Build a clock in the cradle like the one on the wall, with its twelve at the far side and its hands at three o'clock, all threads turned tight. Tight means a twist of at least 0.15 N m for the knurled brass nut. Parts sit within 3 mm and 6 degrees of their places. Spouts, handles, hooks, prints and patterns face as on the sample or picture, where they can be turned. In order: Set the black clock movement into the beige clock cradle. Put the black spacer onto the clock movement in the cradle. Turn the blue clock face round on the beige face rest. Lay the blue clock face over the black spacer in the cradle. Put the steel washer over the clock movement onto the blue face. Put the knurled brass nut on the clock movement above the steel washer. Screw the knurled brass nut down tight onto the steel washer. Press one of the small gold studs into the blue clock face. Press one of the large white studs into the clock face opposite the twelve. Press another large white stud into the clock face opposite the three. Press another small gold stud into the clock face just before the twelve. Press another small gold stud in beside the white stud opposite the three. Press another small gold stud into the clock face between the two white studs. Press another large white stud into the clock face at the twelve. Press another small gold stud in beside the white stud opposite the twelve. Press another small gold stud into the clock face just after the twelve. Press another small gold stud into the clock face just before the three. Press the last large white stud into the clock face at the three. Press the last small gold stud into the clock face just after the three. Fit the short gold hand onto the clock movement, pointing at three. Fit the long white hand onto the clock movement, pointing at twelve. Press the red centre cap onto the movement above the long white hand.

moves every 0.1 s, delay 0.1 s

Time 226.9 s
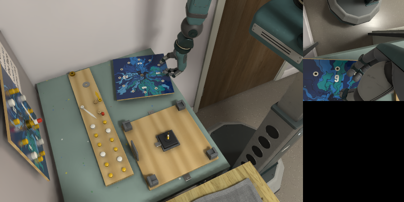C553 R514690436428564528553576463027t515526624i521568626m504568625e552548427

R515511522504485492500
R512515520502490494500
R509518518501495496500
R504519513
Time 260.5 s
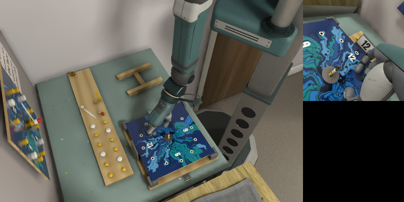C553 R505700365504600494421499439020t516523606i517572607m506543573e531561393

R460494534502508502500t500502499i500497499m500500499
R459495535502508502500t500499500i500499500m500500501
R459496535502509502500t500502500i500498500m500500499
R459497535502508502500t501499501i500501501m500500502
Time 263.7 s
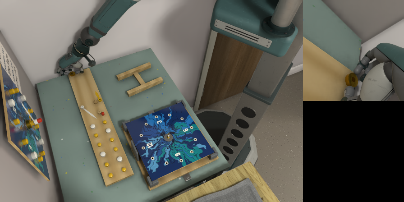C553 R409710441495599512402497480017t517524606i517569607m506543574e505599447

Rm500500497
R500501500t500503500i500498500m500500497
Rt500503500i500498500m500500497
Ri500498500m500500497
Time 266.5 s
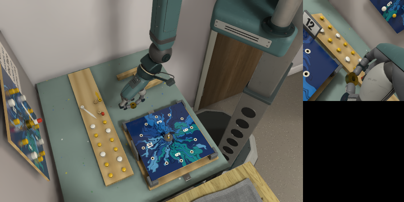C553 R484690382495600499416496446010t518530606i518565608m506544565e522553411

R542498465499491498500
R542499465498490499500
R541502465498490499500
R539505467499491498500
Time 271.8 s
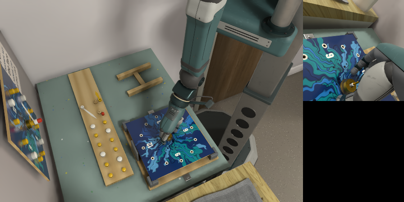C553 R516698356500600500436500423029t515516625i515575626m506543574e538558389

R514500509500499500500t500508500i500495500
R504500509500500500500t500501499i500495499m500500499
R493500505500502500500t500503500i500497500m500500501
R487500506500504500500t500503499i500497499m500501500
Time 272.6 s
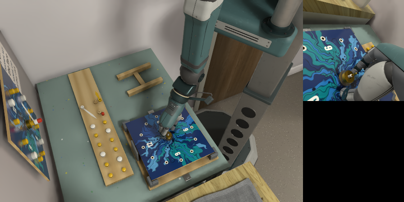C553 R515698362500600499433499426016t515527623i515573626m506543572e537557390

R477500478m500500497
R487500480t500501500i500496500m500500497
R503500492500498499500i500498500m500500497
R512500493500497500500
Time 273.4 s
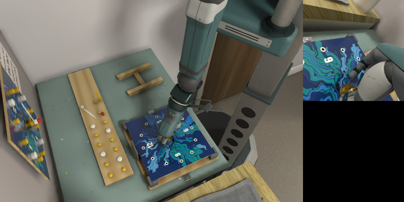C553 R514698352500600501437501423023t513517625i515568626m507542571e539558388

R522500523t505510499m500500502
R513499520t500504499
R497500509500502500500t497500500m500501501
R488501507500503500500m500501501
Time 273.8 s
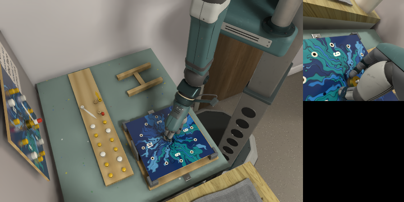C553 R519698358500600500437500423014t518527624i515570626m507542573e539557388

R487501511500504500500t498498500
R493500516500504499500i500497499
R497500514i500495499
R487500496501501500500i500492499
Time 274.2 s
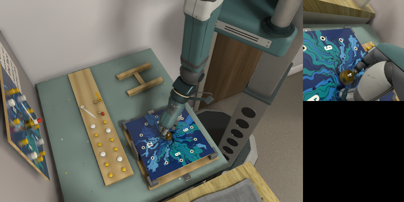C553 R515698362500600500433500426018t516525625i515574626m507543574e536557390

R477501478i500492499
R486500481500499500500i500497499
R503500492500498500500i500501500
R512499493499497500500t501504499
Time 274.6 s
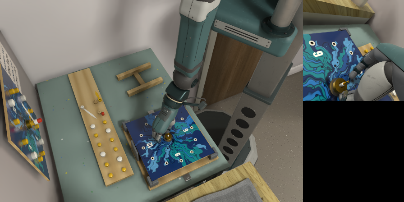C553 R510698356500600500433501426018t513522625i515566625m507543574e536558391

R513500489499497500500t504504500
R507500486500497500500t506505500
R503500488500498500500t507508499
R512499505t505511499
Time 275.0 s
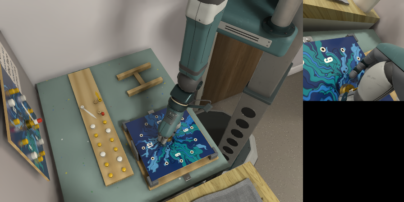C553 R514698352500600501437501423022t515518625i515568625m507543574e538558388

R523500522499499500500t502511498
R514500520500500501500t499504499
R497500509500502500500t498498500
R488500507500504500500
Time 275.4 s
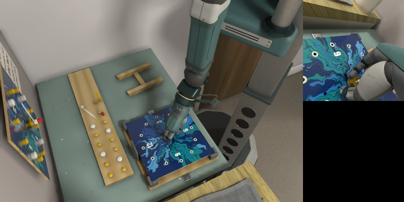C553 R519698358500600500437500423012t517529624i515569626m507543574e539558388

R487501512500504500500
R492501516501504500500t499498501
R498501517i499495499
R501500511i500492499
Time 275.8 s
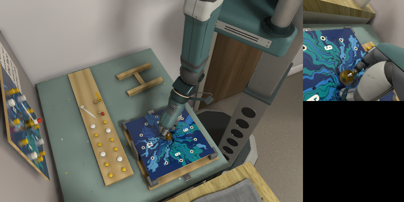C553 R515698362500600500433500426018t516526624i515574626m507543574e536558390

R501500505500501500500i501492499
Ri502492499
Ri502493499
Ri501493499
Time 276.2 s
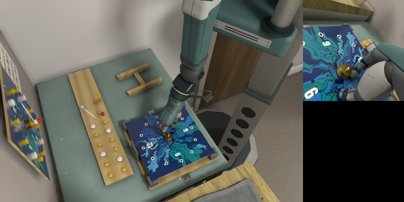C553 R515698364500600500432499427016t515525625i515570626m507543574e535558391

hold
hold
hold
R488500485i501496499
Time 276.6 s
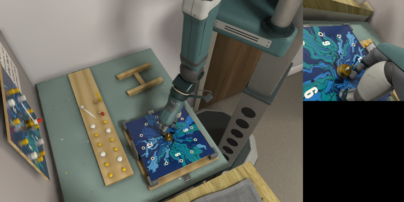C553 R515698364500600500432499427015t515525625i515567625m507543574e535558391

R477500472
R487500478500499500500i500501500
R504500491500498500500i500504501
R512499493500497500500i499504501
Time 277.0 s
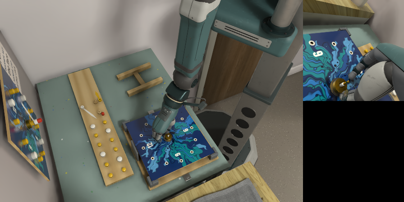C553 R510698356500600500433500426016t512523625i516564625m507543574e536559390

R513500489500496500500t505503499
R507500485500497500500t507504499
R503500487499498500500t508508499i500501500
R513499505t505511499
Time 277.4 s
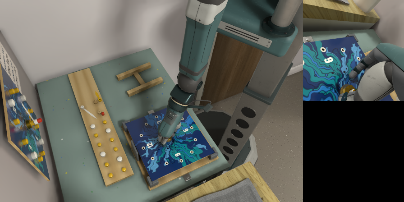C553 R514698352500600500437501423022t515518625i515567626m507543574e538559388

R523499523t502510499
R513500521500500500500t499503500
R497500509500502500500t498498500
R488501507500503500500t497497500
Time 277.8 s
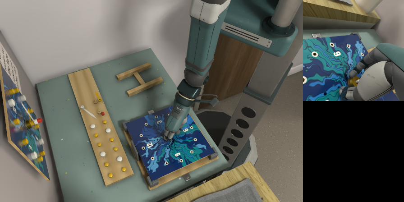C553 R519698358500600500437500423013t518528624i516570626m507543574e539558388

R487501512500504500500
R492501516501504499500i499497499
R496501514501503499500
R487500496i500492498
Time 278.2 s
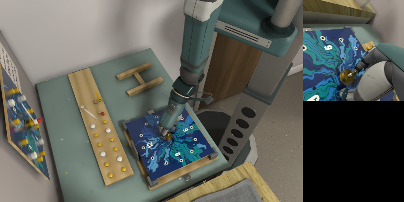C553 R515698362500600500433500426018t515526624i514574626m507543574e536558390

R477500478i501492499
R487500481500499500500i501497500
R504500492500498500500i500501500
R512499493499497501500t502503500i500502500
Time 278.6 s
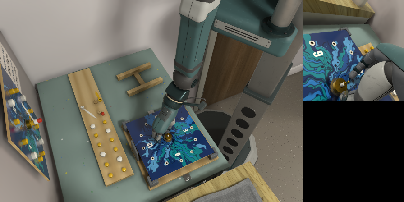C553 R510698356501600500433501426017t512523624i515566625m507543574e536559390

R512500489499496501500t505503500
R507500485500497500500t507505500i500501501
R503500487500498500500t508508500
R512500505t506510499
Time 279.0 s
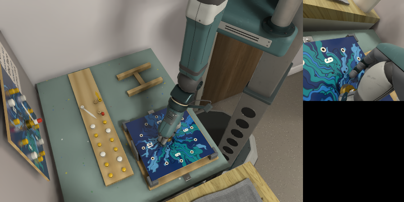C553 R514698352500600500437500423022t515519625i515569625m507543574e538559388

R523500523t502510499
R514499521t500504499
R497500509500502500500t498499500
R488501507500504500500t497497500
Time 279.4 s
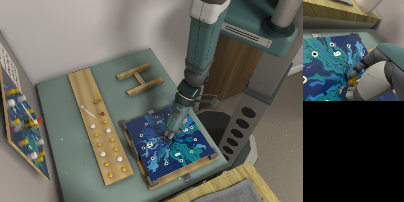C553 R519698358500600500437500422013t518529624i516570626m507543574e539558388

R487501512500504499500i499498499
R493500516501504499500
R497500514t499499500i499494498
R487500496500501500500i500492498
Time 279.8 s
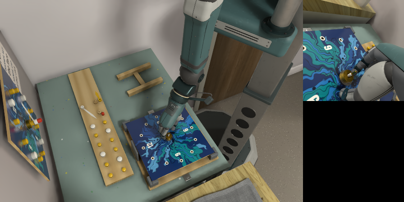C553 R515698362500600500433500426018t516526624i514574626m507543574e536558390

R477500478i501492499
R487500481500499500500i501497500
R504500492500498500500i500501501
R512499493500497500500
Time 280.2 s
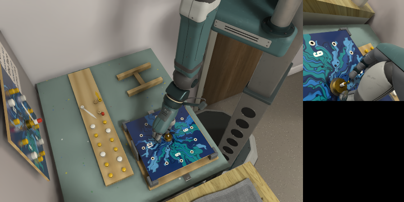C553 R510698356500600500433500426017t512522624i515566625m507543574e536559390

R512500489500496500500t505504500
R507500486t507505500
R503500488499498500500t508508500
R512500505t505511499
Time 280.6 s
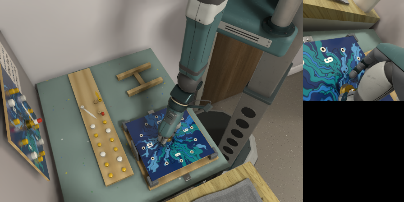C553 R514698352500600500436501423022t515519625i515568625m507543574e538559388

R523500522t502510499
R514499520t500505499
R497499509500502500500t498499500
R488501507500503500500t497497500
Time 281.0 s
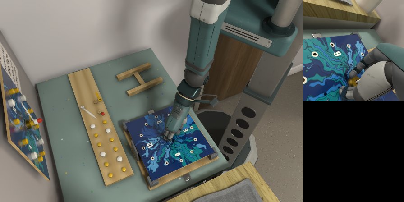C553 R519698358500600500437500423012t518529624i515569626m507543574e539558388

R487501512500504500500t498496500
R492501517500504500500
R498501517501503499500t499499500i500495499
R501501511i500493499
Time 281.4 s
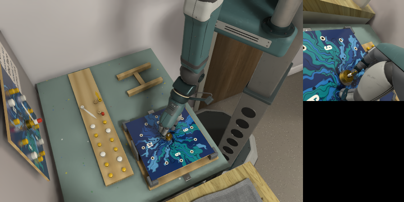C553 R515698362500600499433499426018t516525624i514574626m507543574e536558390

Ri501492498
R501500502500500500500i501491498
hold
Ri501493499
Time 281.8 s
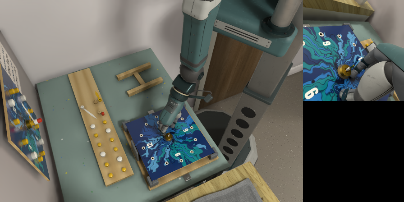C553 R515698364500600500432500427016t515525624i514569625m507543574e535558391

hold
hold
hold
Ri501497500
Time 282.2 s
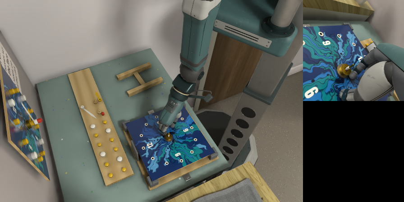C553 R515698364500600500432500427014t515525624i515566625m507543574e535558391

R494500492i501498500
R480500477i501499500
R480500473500499500500i500502501
R496500485500498500500i500503501
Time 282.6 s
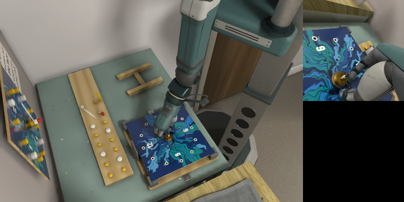C553 R510698358500600500432500426013t515525624i516564625m507543574e535558391

R509499493499497501500i499503500
R514499491499497500500t504503500i499503500
R511500487500497500500t507503500
R504500484500497500500t509506500
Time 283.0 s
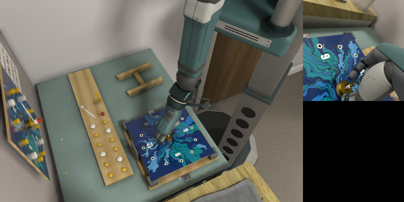C553 R514698354500600500435500424021t509520625i515568625m507543574e537559389

R506500495t508509499
R519499516t504511499
R520499524t501507499
R505500514500501500500t498500500
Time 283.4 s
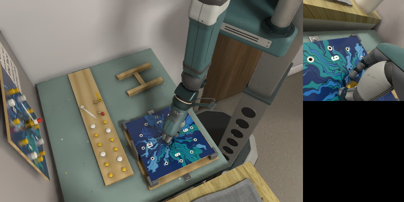C553 R519698356500600500437500422013t518528624i515568625m507543574e539558388

R491501506500503500500t497497500
R486501509500504500500i500498500
R489501515500504500500
R495500518500503500500i499496499
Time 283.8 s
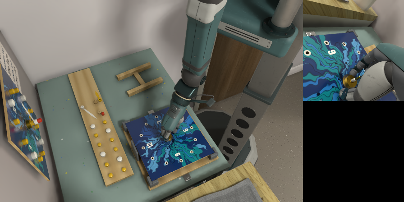C553 R516698359500600500434499425017t516526624i516573626m507543574e538558389

R500498515501502500500i499492499
R501494508i500491498
R501493503i501490498
Ri501493498
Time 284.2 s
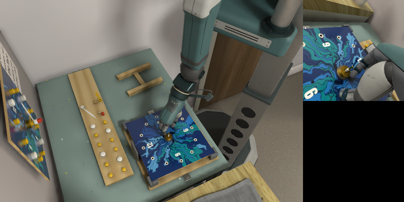C553 R515697364500600500432500426015t516526624i515568625m507543574e536557391

Ri500500501
Ri500503501
hold
Rt499499501i500504501
Rt499491502i500508501
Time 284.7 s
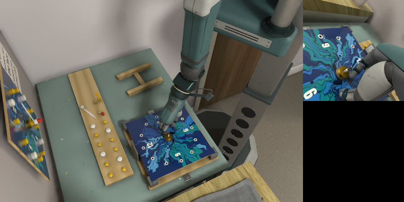C553 R515696364500600500432500426015t516525624i515567625m507543574e536555392

Rt500482502i500520502
Rt500471499i499526500
Rt500472497i500524498
Rt500480497i500515497
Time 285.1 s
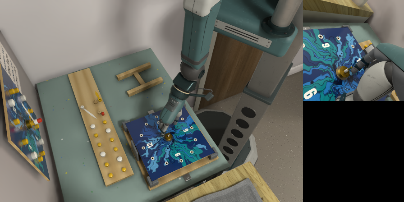C553 R515696364500600500433500426042t515508626i515587627m507543574e536556392

Ri501510498
hold
Ri500503499
Rt500510501i500492501
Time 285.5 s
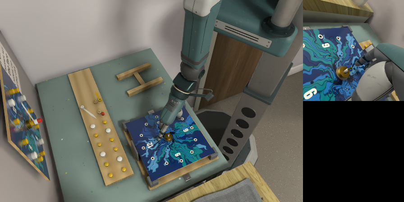C553 R515696364500600500433500426071t515488623i515604624m507543574e536556392

R500501499t500511501i500483498
R500502498500500500500t500513500i500484496
R500502497t500511495i500486486
R500501497t500512489i501488485
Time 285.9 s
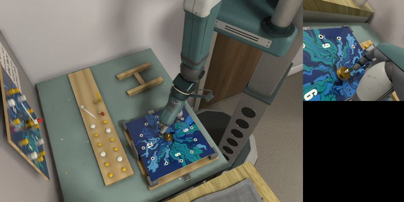C553 R515697363500600500433500426049t515501624i515586621m507543574e536556391

R499502497t500512484i501490489
R499502497500500500500t501510487i501490496
R499502497500499500500t501512492i501492499
R500502497t501510497
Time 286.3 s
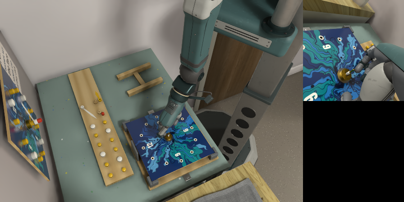C553 R515698362500600500433500426026t516516608i517572608m507543574e536557391

R500502497t500501499i501497499
R500502497t500499500i500499500
R500502497t500501500
R499502497
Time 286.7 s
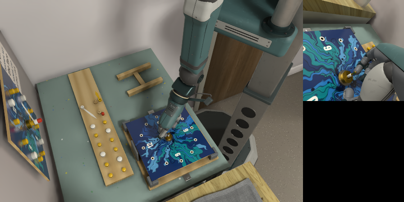C553 R515699360500600500433500425020t517521607i517568608m507543574e536558390

R499502497500499500500t500501499
R500502497t500502500
R500502497
R499501497
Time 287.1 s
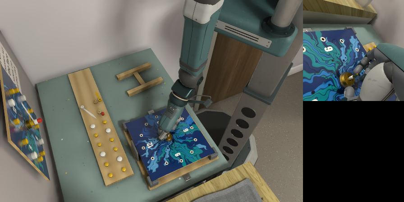C553 R515700359500600500434500425017t517524606i517568608m507543574e537559390

R499501497
R500502497
hold
R500500499
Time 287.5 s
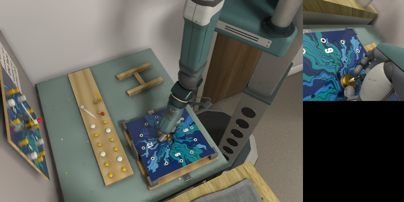C553 R514700358500600500434500425016t517525607i517568608m507543574e537560389

hold
hold
R500503500502496502500
R500505500503492504500
R501506500503492504500
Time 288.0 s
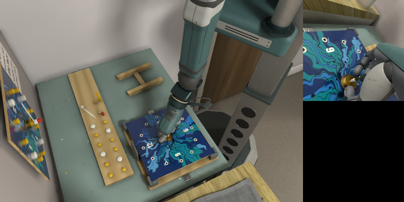C553 R514701357498600502437500422016t517525607i517568608m507543574e537560389

R501505500503494504500t501505500i501495500
hold
R500500500500499501500i501495500
R500500501t500498499i500499499
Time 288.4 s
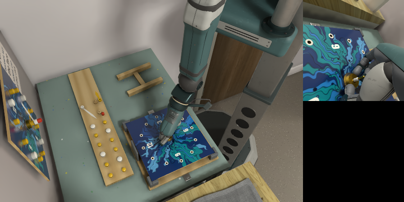C553 R514703357494600504443500418011t517528607i518565608m507543574e537562388

Rt500501498i500496498m500500499
Rm500500498
Rt500503499i500496499
Rt501504499i501495498m500500498
Rm500500498
Rt500505499i501494498m500500498
R500500500499502499500i501493497m500500498
